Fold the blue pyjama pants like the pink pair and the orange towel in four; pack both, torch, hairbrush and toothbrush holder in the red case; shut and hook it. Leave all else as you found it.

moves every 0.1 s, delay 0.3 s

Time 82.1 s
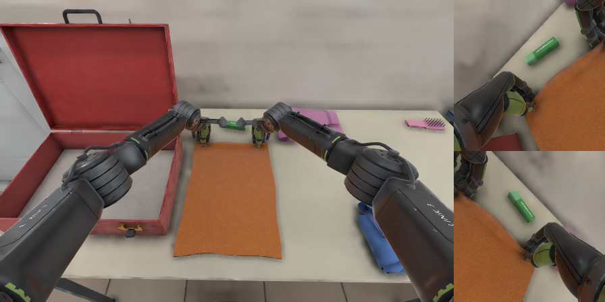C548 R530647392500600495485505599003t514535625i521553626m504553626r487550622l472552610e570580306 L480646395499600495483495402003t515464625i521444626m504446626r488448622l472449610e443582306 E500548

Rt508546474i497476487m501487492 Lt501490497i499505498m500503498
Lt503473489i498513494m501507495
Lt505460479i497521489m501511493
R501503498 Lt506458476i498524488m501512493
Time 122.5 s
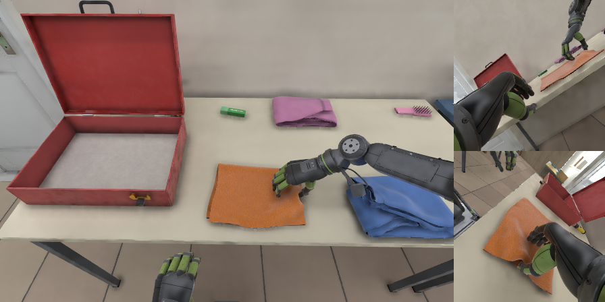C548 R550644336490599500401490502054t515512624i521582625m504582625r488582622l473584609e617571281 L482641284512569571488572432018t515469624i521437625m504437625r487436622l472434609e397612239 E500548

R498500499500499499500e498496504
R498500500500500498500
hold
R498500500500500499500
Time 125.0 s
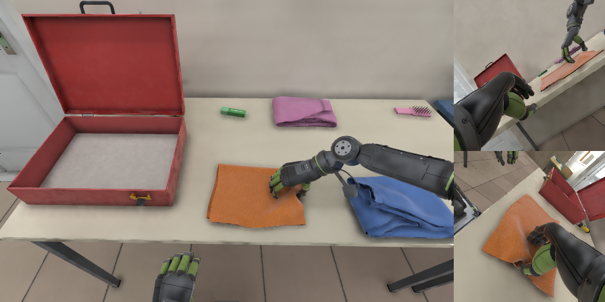C548 R548647337494600500400494501054t515512624i521581625m504581625r488582622l473584609e615571284 L482641285512569571488572432018t515469624i521437625m504437625r487436622l472434609e398612239 E500548

hold
Rt500505500i500495499m500495500r500495500l500496500
R499504499499500501500
R498504499t500505500i500495500m500494500r500495500l500496500
R498504499500500501500t500505500i500495500m500495500r500495500l500496500
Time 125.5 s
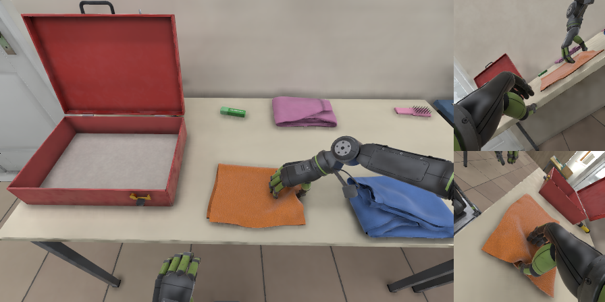C548 R548647337495600501400495501054t515512624i521581626m504581626r488582622l473584609e615571284 L482641285512569571488572432018t515469624i521437625m504437625r487436622l472434609e397612239 E500548

R498504499500500502500m500495500r500494500l500496500
Rt500505500i500495500m500495500r500494500l500496500
R499505498t500505500i500495500m500495500r500494500l500496500
R498504498500500502500t500505500i500495500m500495500r500494500l500496500
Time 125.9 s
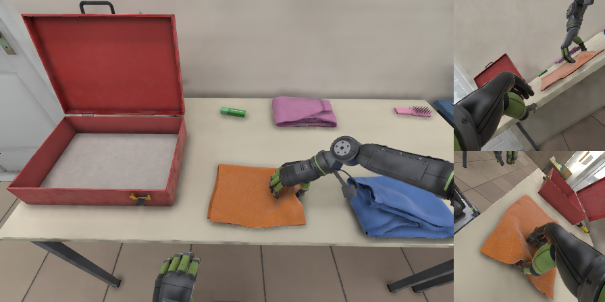C548 R548647337493600501400493502045t515514624i521575625m504575625r488575622l473578609e615571284 L482641285512569571488572432018t515469624i521437625m504437625r487436622l472434609e398612239 E500548

R498504498t501500500i500495500m500495500r500494500l500496500
R498505499499499502500i500495500m500495500r500494500l500496500
R498504499499499503500i500495500m500494500r500494500l500495500
R498504498500500503500i500495500m500494500r500494500l500495500
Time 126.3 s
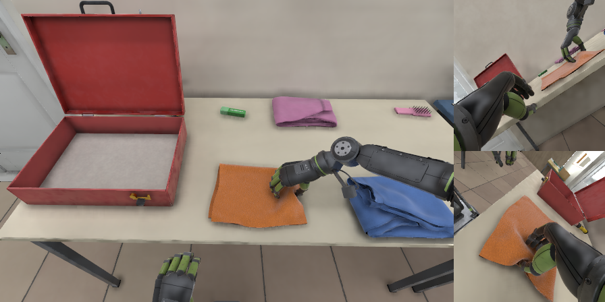C548 R547647337492600501400492502039t514517624i521570625m504570625r488568622l473573609e615572284 L482641285512569571488572432018t515469624i521437625m504437625r487436622l472434609e398612239 E500548

R499505498500500503500i500495500m500494500r500494500l500495500
R498505498499500504500i500494500m500494500r500494500l500495500
R498505498499500505500i500494500m500494500r500494499l500495500
R498505498500500505500t500503500i500494499m500494499r500494499l500495500
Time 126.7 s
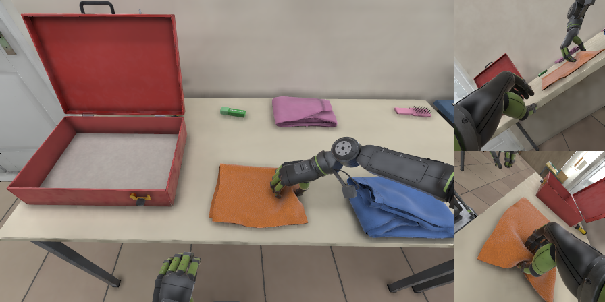C548 R546647337489599501401489502035t515514624i521564626m504564626r488560622l473567609e615573283 L482641285512569571488572432018t515469624i521437625m504437625r487436622l472434609e398612239 E500548

R499505498500499506500i500494499m500493499r500494500l500494500
R498505498499499507500i500494500m500494500l500494500
R498505499499500506500m500495500r500496500l500494500
R498505498500500505500i500495500m500494500l500494500
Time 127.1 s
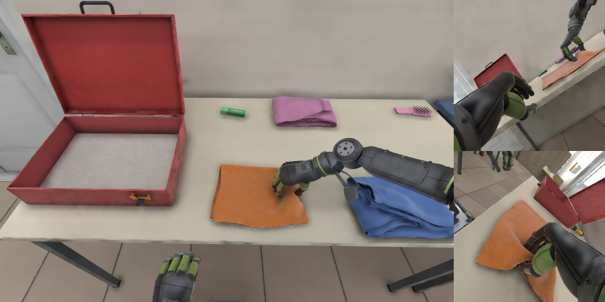C548 R546646337484599501401484502028t514514624i521557625m504556626r488552621l472560609e615574282 L482641285512569571488572432018t515469624i521437625m504437625r487436622l472434609e397612239 E500548

R498505498500500505500i500494499m500494500l500494500
R499505498t501512499m500497498
Rt503530494i499487494m501493496
R499504499t505544485i497479489m501489493
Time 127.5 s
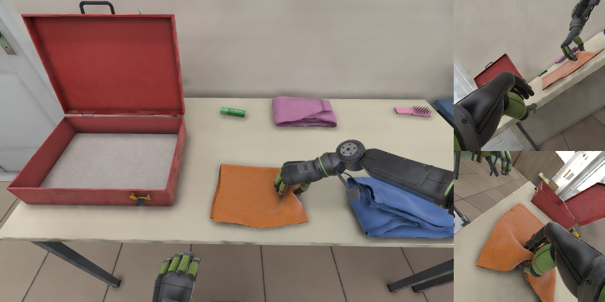C548 R545646337477597501403477502020t514515624i521551626m504550626r488547622l472553610e615576281 L482641285512569571488572432018t515469624i521437625m504437625r487436622l472434609e397612239 E500548

R499502499t505543481i496477487m501487493
Rt505541481
Rt505541481i496476487
hold
